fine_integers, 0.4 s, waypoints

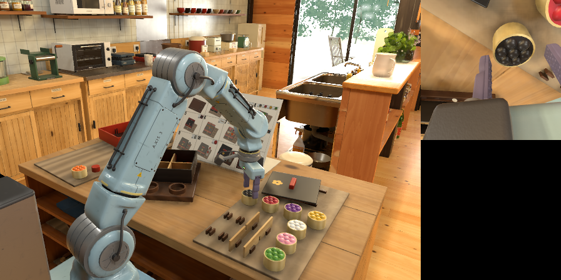R 539 -96 57, 0 0 -100, -64 -77 0, 61. Base. Camera -305 -529 563, 77 53 -36, 57 -82 2
53929,-9556,5739,29519,-10734,-44,6113,0,0,0

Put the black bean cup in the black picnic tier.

53768,-9733,3643,29525,-10743,-32,6112,0,0,0
